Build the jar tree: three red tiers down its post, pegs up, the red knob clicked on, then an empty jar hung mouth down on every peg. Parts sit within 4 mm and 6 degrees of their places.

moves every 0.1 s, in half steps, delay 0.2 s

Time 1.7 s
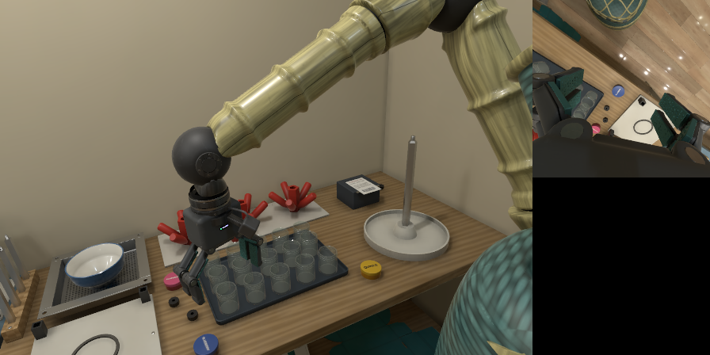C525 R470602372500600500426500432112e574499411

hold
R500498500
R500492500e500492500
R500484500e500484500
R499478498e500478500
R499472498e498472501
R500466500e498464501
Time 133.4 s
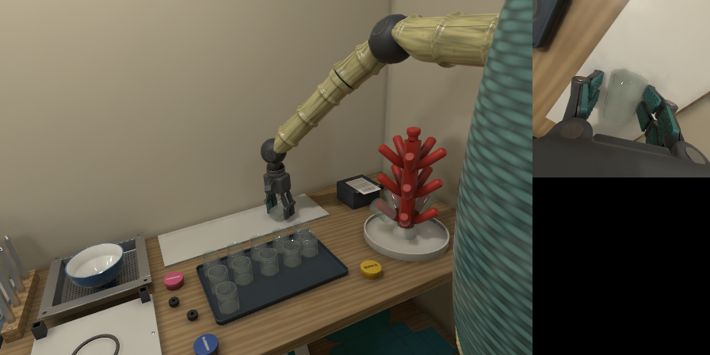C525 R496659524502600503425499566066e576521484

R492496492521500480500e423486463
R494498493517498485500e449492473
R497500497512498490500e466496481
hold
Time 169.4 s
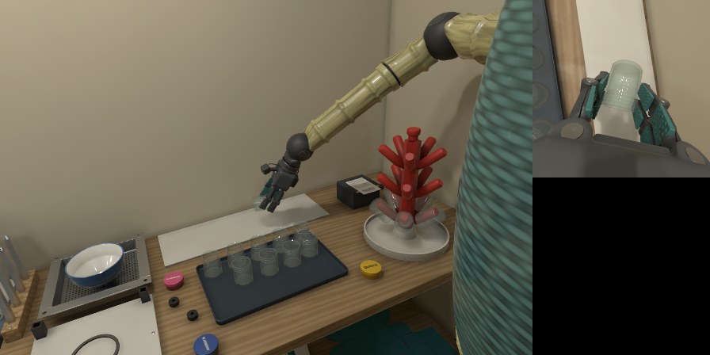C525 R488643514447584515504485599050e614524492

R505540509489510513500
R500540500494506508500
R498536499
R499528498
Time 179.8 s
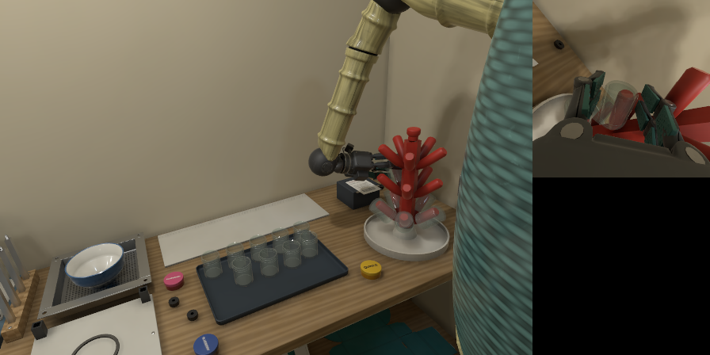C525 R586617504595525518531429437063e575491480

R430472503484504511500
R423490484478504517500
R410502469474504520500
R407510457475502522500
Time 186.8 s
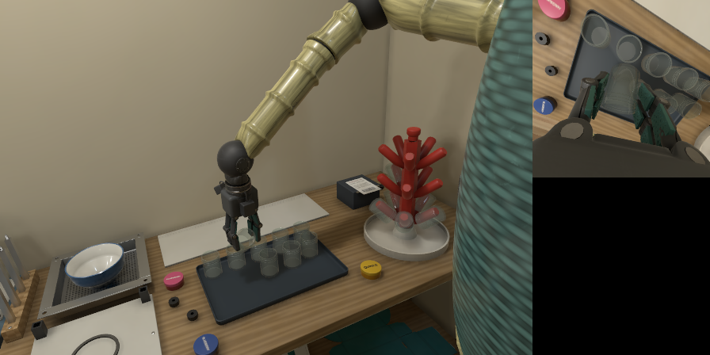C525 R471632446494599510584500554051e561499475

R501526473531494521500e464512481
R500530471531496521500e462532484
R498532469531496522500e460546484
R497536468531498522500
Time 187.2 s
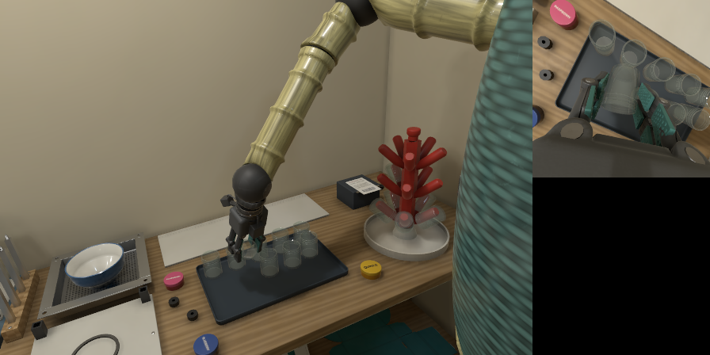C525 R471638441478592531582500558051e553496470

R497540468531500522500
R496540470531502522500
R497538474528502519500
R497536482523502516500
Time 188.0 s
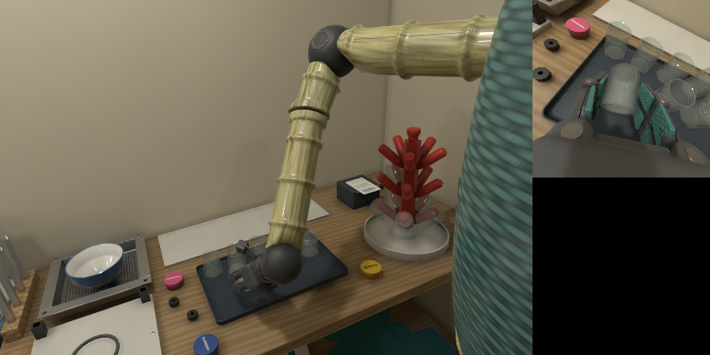C525 R470654431456565562582501557051e535522461

R500516500
R499506498
hold
hold
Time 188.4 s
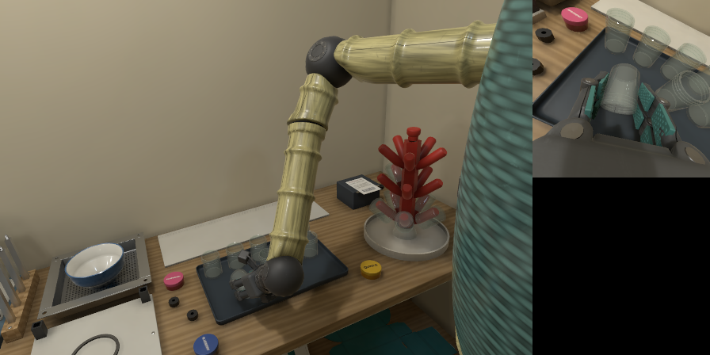C525 R470659431456564563582500557051e533528459

R500504500500500500515
hold
hold
hold
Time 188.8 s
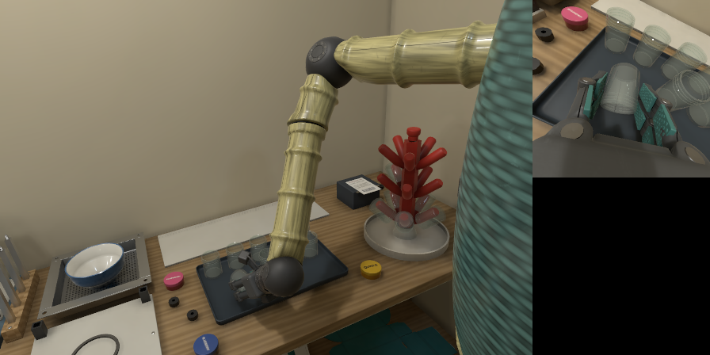C525 R470660431456564563582500557064e533528459

hold
R500496500495500497500
R500496500490500494500
R499498502485500490500
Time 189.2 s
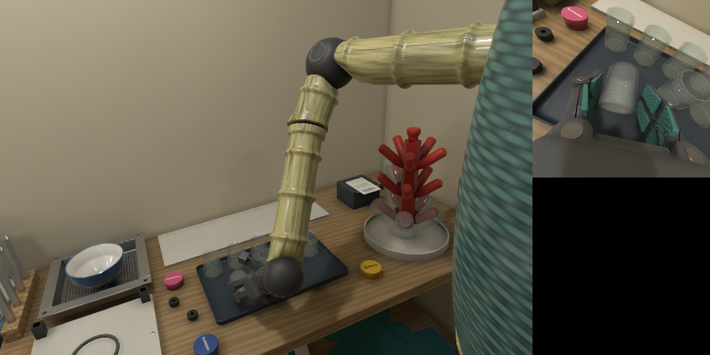C525 R470660431456564563582500557066e533529459

R497500505479500485500
R497498505474500482500
R497500503471500479500
R496500507471500479500
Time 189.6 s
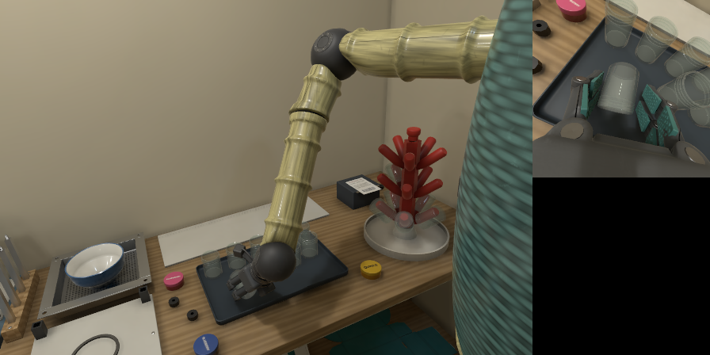C525 R470659431463576554582500557066e536524462

R497498505469500479500e515468510
R497498503469500479500
R495498505469500479500
R497500505469500479500
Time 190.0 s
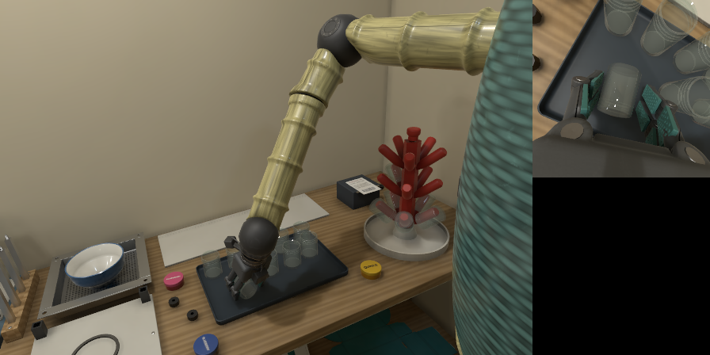C525 R469659432476590535582500557066e541517465

R497498505471500479500
R495498505471500479500
R495500505469500479500
R497500505470500481500
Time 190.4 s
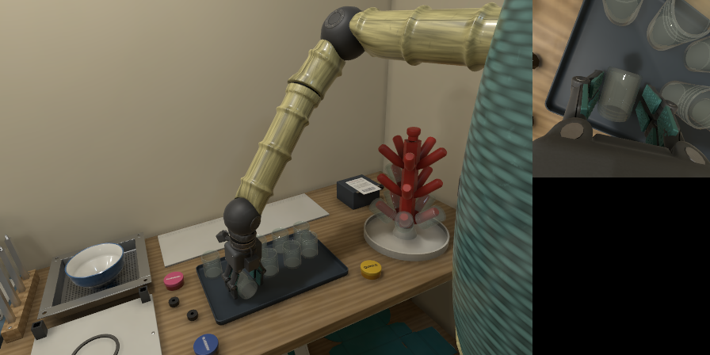C525 R468659433491599514582500557066e543514467

R499500504472500481500
R497500505471500479500
R497500503469500479500
R497500503469500479500
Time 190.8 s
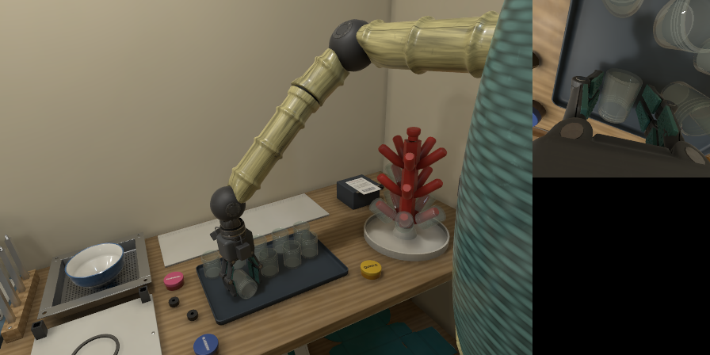C525 R468659435504600494582500557066e548521471

R497500505471500479500
R497500505474500482500
R497500503477500484500
R498500501482500488500
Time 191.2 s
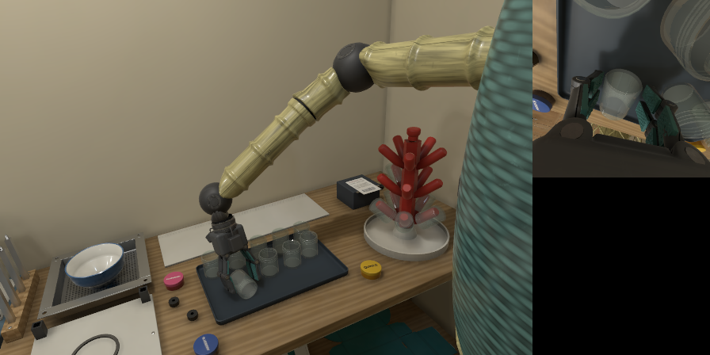C525 R467659436519594472582500557066e550534472

R498500501490500493500
hold
hold
R500500500500500500500
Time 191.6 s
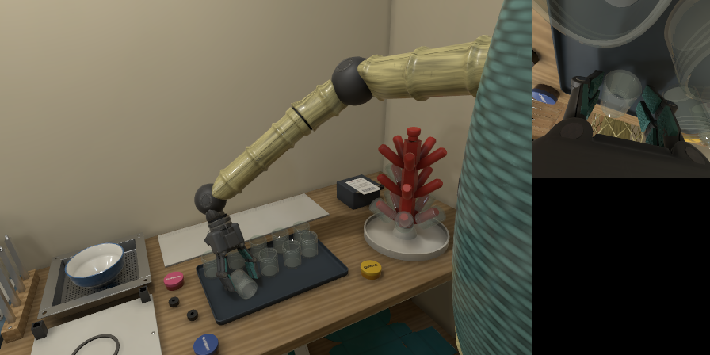C525 R466659436528587459582500557066e549541470

R500500500500500500475
hold
R500500500
hold
hold
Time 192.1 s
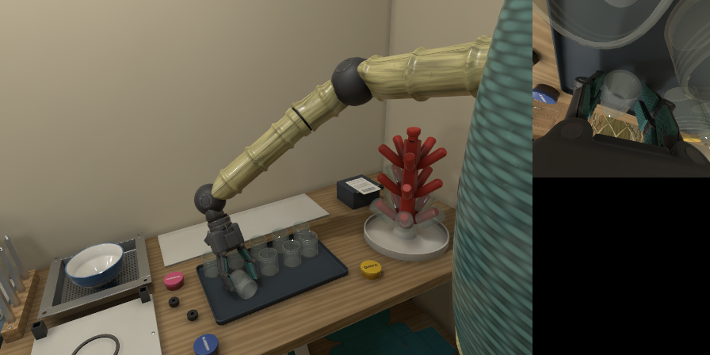C525 R466659436528587459582500557061e549542470

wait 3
R500486500
R500468500
R505442503508500498500
R514422506517500493500
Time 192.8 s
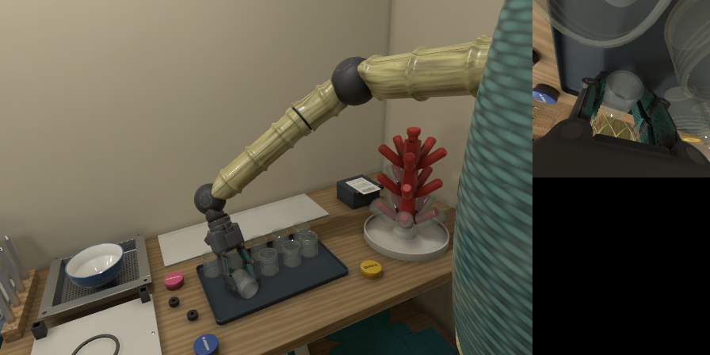C525 R466658436528587459582500557051e549541470

R530414519526500491500
R547418528534498488500
R562426535536498488500
R571430540536498488500
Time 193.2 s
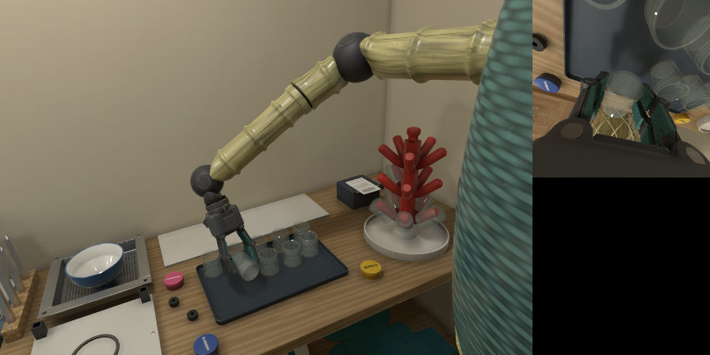C525 R470643439531590470582490556051e551525472

R577436545536496488500
R582442548536496488500
R584448549536496488500
R584452549537496490500
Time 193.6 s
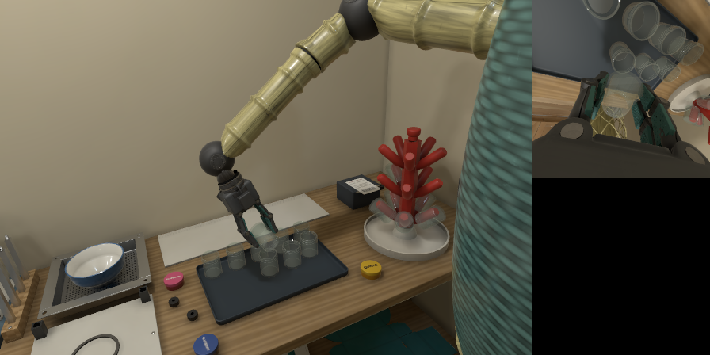C525 R485628447538592495580470552051e555502473

R587454551537496490500
R589456550535494492500
R591460549535494492500
R591464549535494492500
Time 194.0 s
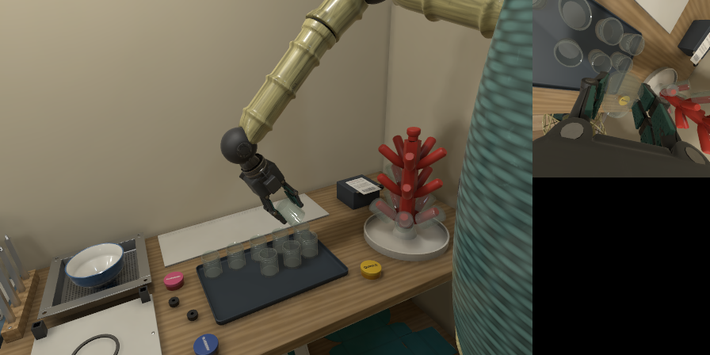C525 R503617458544587521576451543051e560483471

R591468551538494494500
R593470551538494496500
R593472549538494496500
R594474546538494496500e510472491
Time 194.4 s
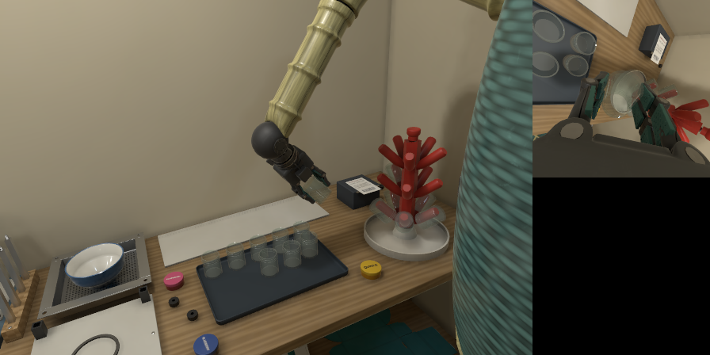C525 R523610469546577545572438532051e565469468

R593478545539494498500e504482493
R590484541537494500500
R580490534537494500500
R567494523533496499500
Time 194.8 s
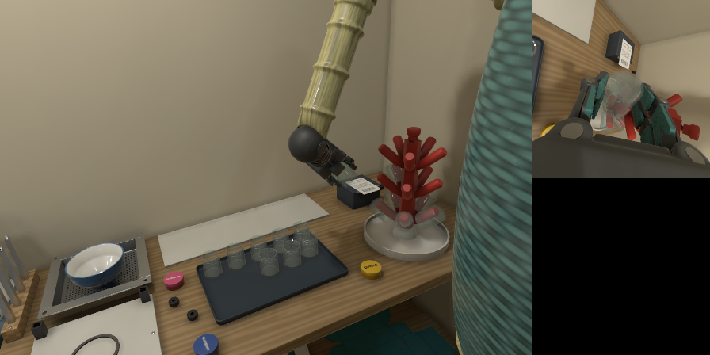C525 R544604480544560567570430516051e568463465

R547498512525498499500
R526502503516498500500
R513502501
hold
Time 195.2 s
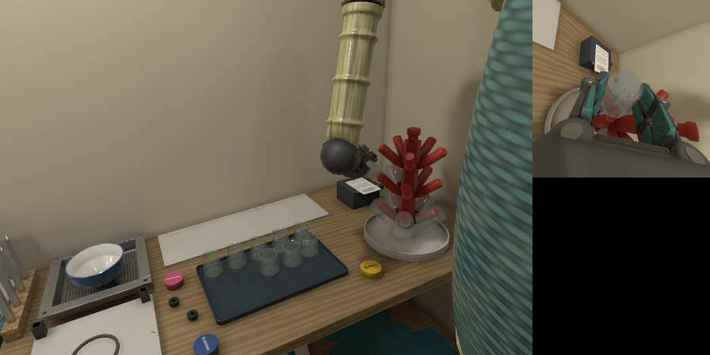C525 R558603485541543580570429502051e565464465

hold
hold
R506506498
R513516496
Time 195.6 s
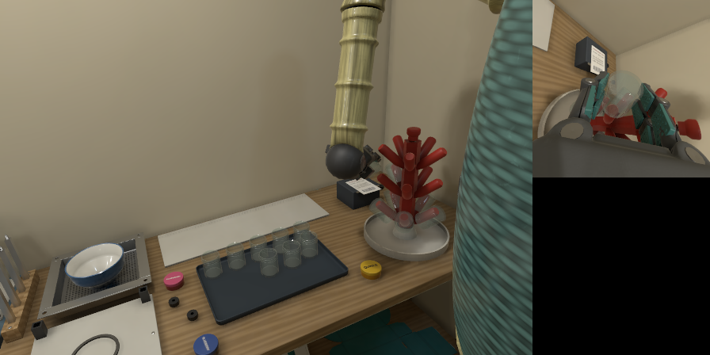C525 R560603485541540582570428500051e563466465

R528528494502500499500
R538538494
R542542495
R536540494
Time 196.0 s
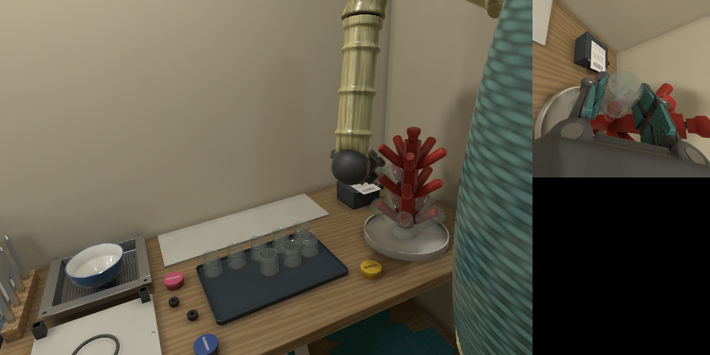C525 R565608484541540582570428500051e563469466

R526534495
R518528497
R510520497
R505512496
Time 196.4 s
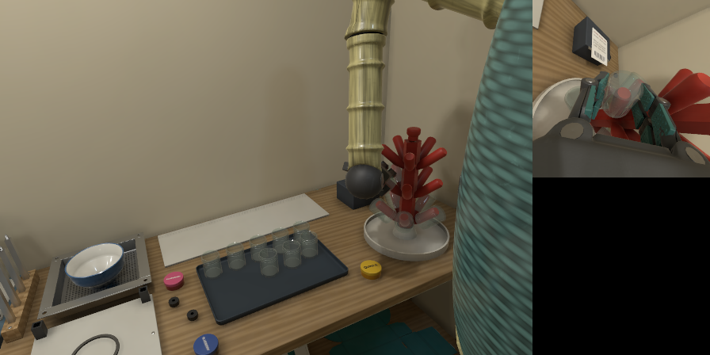C525 R572617484541540582570428500051e562478470

R501504498
hold
hold
R500500500501500502511
hold
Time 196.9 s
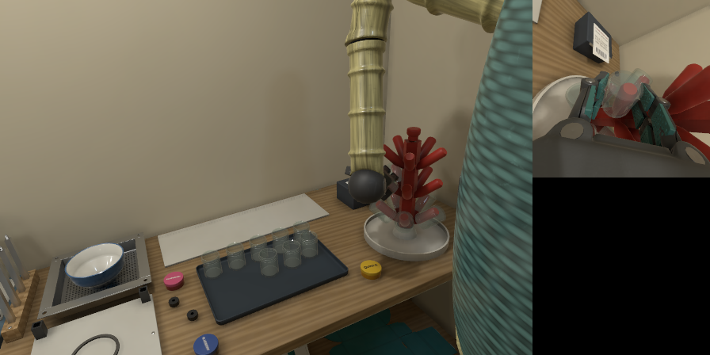C525 R573619483541540582570428500051e562482471

hold
hold
hold
hold
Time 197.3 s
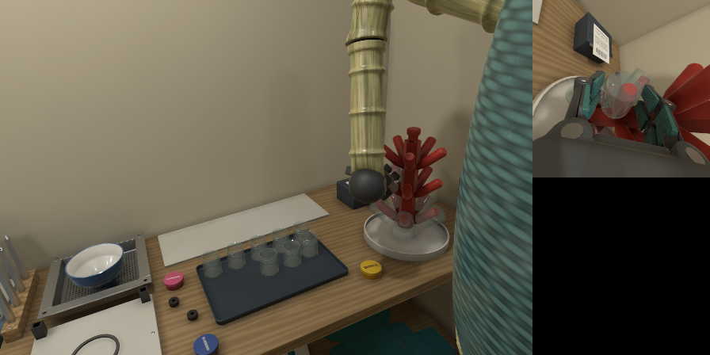C525 R573619483541540582570429500062e562482471

R492490494
R480480487
R462464475
R447452465
R432450459500498508500
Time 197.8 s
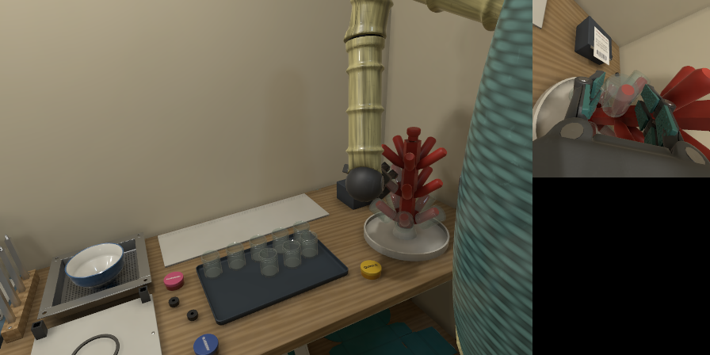C525 R570616482541540582570429500062e561480470

R422460457502496516500
R413480458503494520500
R408502459503494524500
R404516462501492525500e459516480
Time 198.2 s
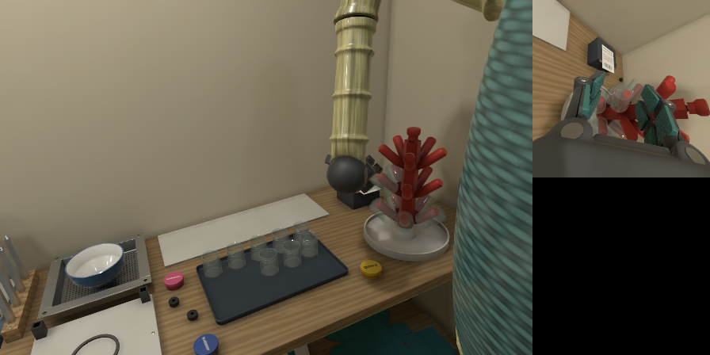C525 R554607472536542583576435501062e558471464

R405524464501490525500
R403530465501490525500
R405534466501490525500
R407538470501488525500
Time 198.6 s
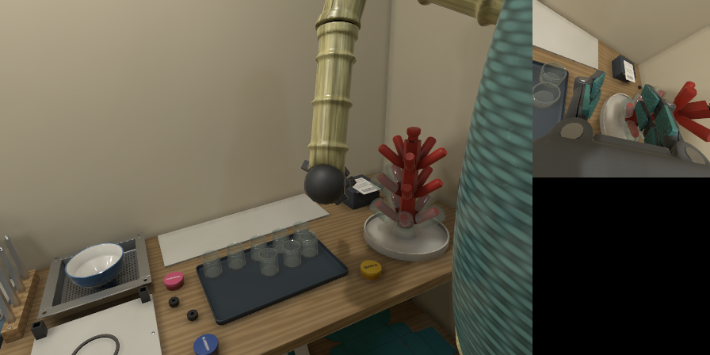C525 R533610464523547585586450505062e549474460

R407542472499488525500
R407544472499486527500
R410548473497486528500e460546482
R410550473497484528500e462548484
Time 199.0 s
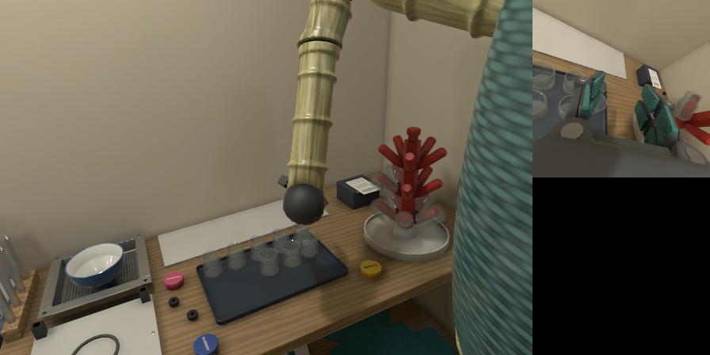C525 R515618458509549586593464511062e539483457

R410552475497484528500e471554492
R423552478495484528500e478554496
R440548486495484526500
R464536491497486519500e501538512
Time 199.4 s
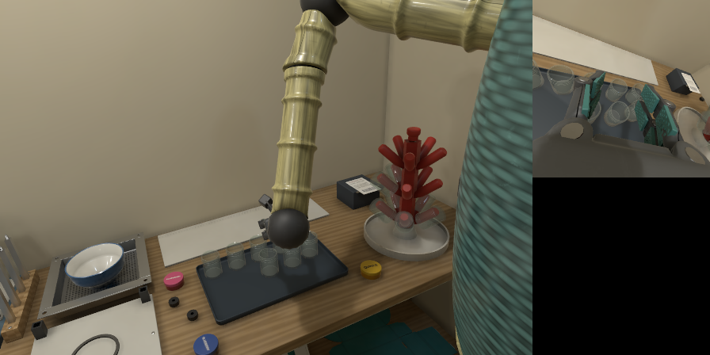C525 R492630451488551585597487522062e531495453

R484522496497490513500e514534519
R496510499e513518515
hold
hold
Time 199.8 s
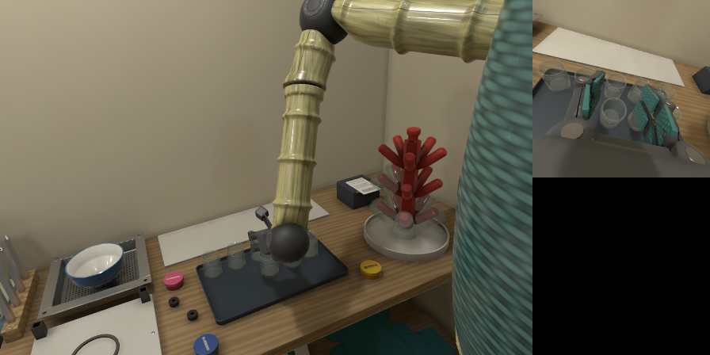C525 R485636449474550583595500530062e530504455

hold
R502514501e516528519
R503530503e525552530
R503550503e511564516
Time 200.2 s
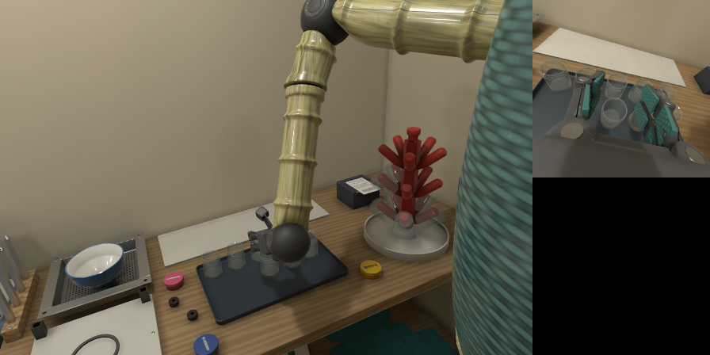C525 R485637449474550583595500530062e531504456

R500564500e511574516
R499564496
R502556499e513568511
R502540499
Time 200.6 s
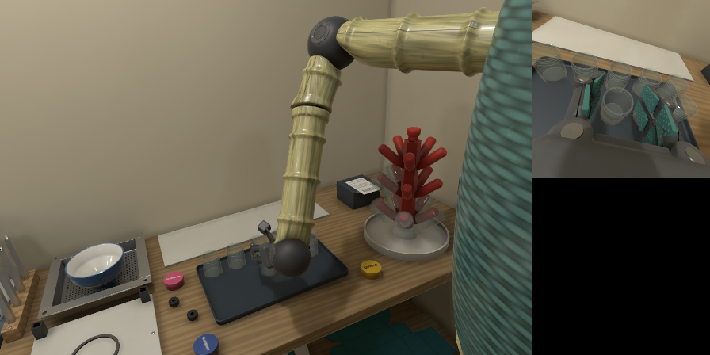C525 R486648450474550583595500530062e535518461

R500522500
hold
R499502498
hold
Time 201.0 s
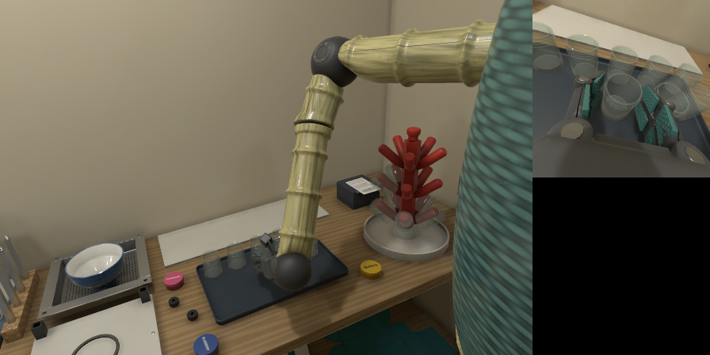C525 R486656450474550583595500530062e536528462

hold
hold
R499498498500500500479
hold
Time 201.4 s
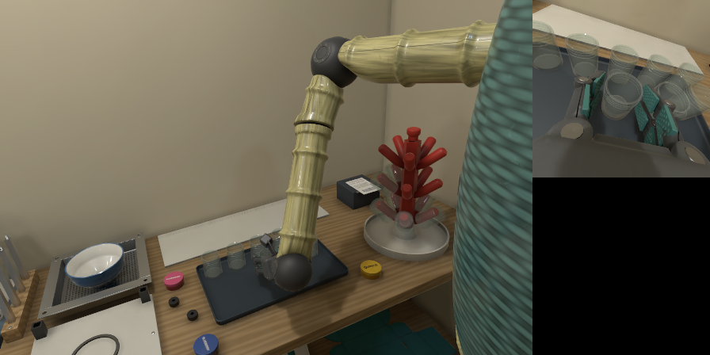C525 R486656450474550582595500530062e536529462

R500500500
hold
hold
hold
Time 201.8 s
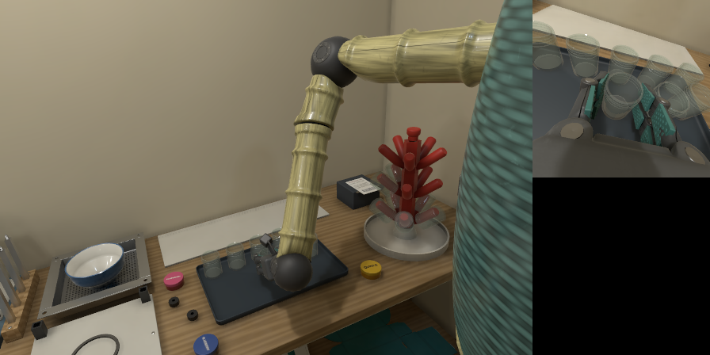C525 R486656450474550582595500530051e536529462

R500488500
R500470500
R500444500
R500426500
R499438498491500496500
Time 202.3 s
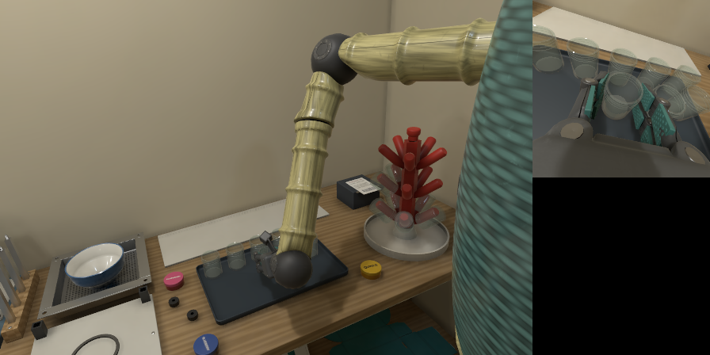C525 R486653450474550582595500530051e537526462

R497464497481498493500e531446521
R495484495473496491500e535454521
R492494494468496490500e545460529
R492500492465496487500e545468527
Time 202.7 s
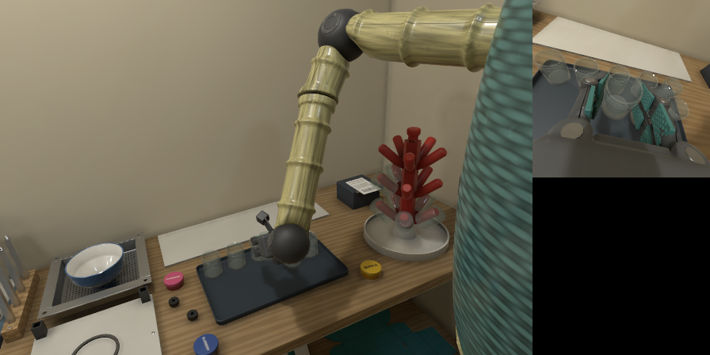C525 R486641450475557578595500531051e542514466

R490504493463496487500e544474525
R490508493463496487500
R490508493465494487500
R490508493465496487500
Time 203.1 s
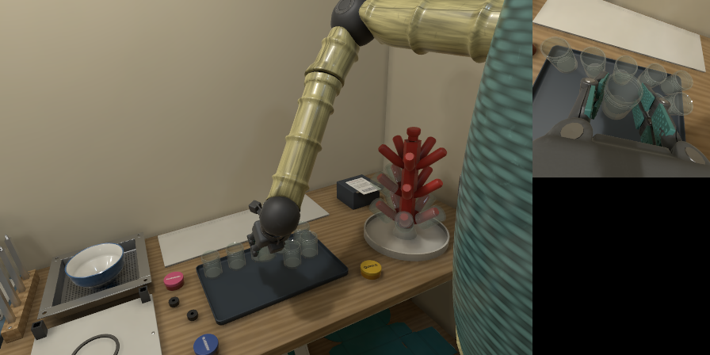C525 R484641448479577561594499534051e551507471

R492512492465496487500
R492512492465496487500
R492512492465496485500
R492512492465498485500
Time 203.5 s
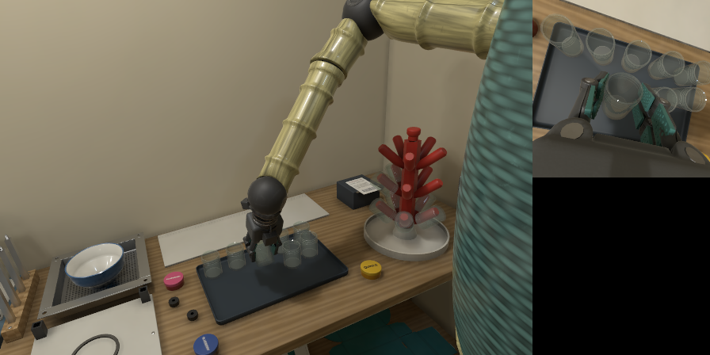C525 R481643446486591538593499537051e558505475

R489512491465498487500
R492514492465498487500
R494514493465498485500
R494514493465498485500
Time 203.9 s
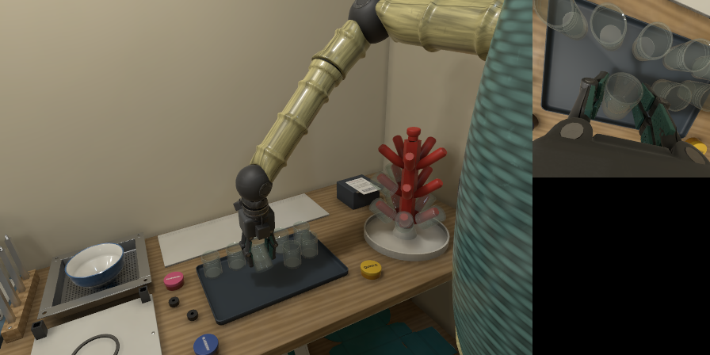C525 R479645444496599512592499540051e562508477

R493514491465498487500
R494514493467498486500
R494514493467498484500
R496512493467498486500
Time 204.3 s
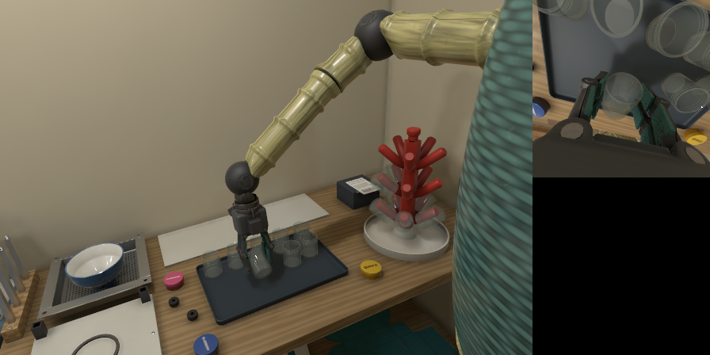C525 R478649443507599485591500541051e566519480

R496512495470498488500
R499516496476500490500
R499522498483500492500
R499530498492500494500
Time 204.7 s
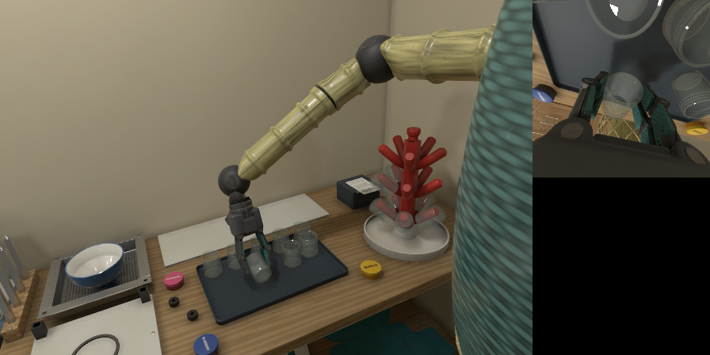C525 R477651442517591462590501543051e566533480

R499534498
R501528498500500500500
R501516502
hold
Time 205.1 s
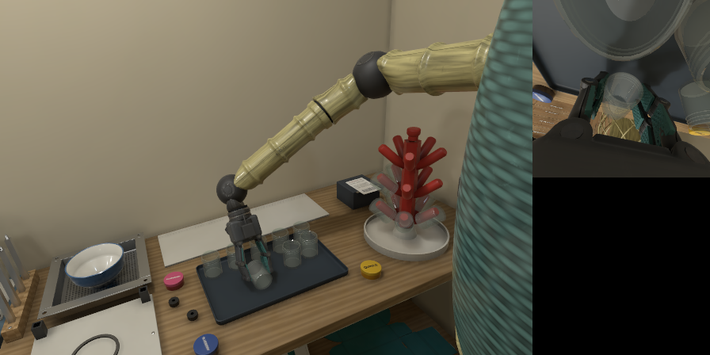C525 R477658441522587455591500543051e564541478

hold
hold
R499502498500500500515
hold
hold
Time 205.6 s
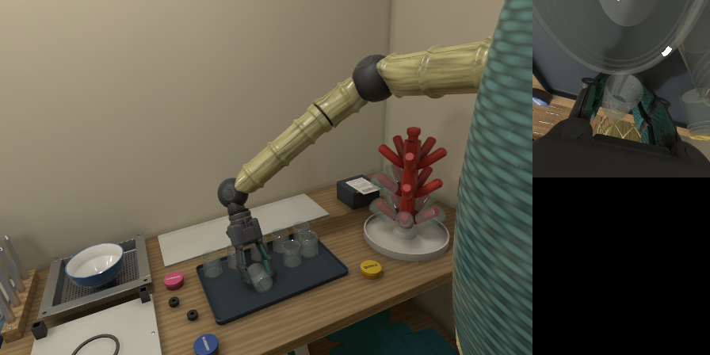C525 R477660442521587455591500543051e564542478

hold
R499498498502500501500
R501498498507500504500
R503498495514500506500
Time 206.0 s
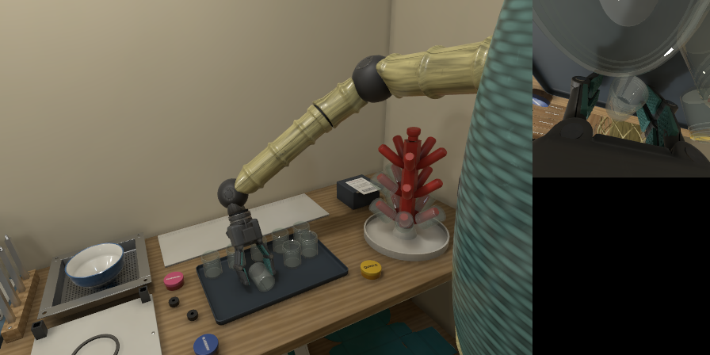C525 R477660442521587455591500543066e564543478

R504498493521500509500
R504498493527500513500
R504498491531500514500
R504498491533500514500
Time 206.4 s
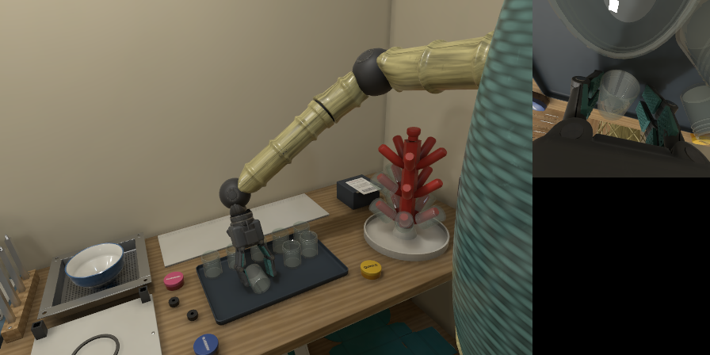C525 R477660441518591461591500543066e564537479

R504500491533500516500
R506500490533500516500
R506498490533500516500e463446479
R504500491533500516500e458456474
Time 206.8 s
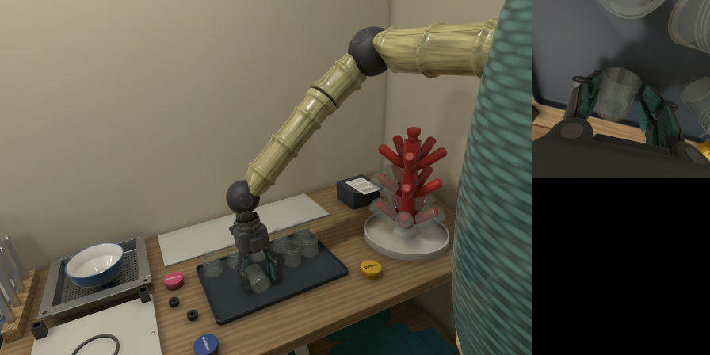C525 R478660439506599487591500542066e560524478

R506500490533500514500e460468476
R504500491531500514500e460478474
R504502491529500515500e467492478
R504502493524500510500
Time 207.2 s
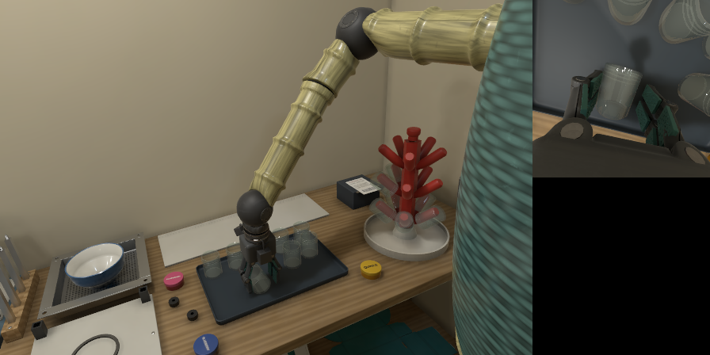C525 R479660437494599512591500542066e552514473

R501498496517500508500
R501502498509500504500
R499500498504500501500
R499500498
